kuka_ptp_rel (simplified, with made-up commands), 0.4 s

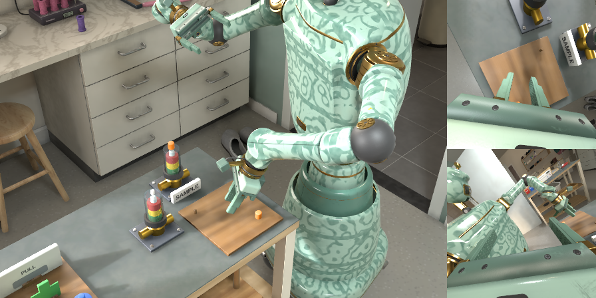R joints 47 44 -14 113 -70 97 -56, 386 -148 364, -33 94 -7, 87 28 -40, 110. L joints 113 57 -126 122 -135 57 46, 490 233 81, 37 -16 -92, -29 -96 5, 34. Torso joints 260. Camera 939 1280 1141, -30 -73 -61, -92 38 -1

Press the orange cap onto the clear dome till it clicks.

R: PTP_REL {A1 -0.07, A2 -0.02, A3 -0.08, A4 -0.07, A5 -0.06, A6 0.02, A7 -0.11}
L: PTP_REL {A1 1.54, A2 0.89, A3 -2.40, A4 10.28, A5 -5.37, A6 13.63, A7 14.15}
